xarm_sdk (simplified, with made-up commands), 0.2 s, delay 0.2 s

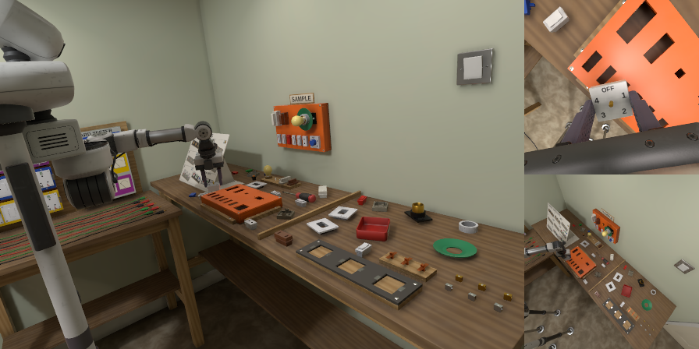R 704 228 112, 8 12 -99, 82 -57 0, 51. Base. Camera 132 -922 465, 56 78 -26, 79 -60 -13
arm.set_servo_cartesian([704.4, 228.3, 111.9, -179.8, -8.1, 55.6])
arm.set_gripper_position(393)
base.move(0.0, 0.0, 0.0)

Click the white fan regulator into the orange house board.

arm.set_servo_cartesian([706.1, 101.1, 101.7, -180.2, -7.5, 17.7])
arm.set_gripper_position(301)
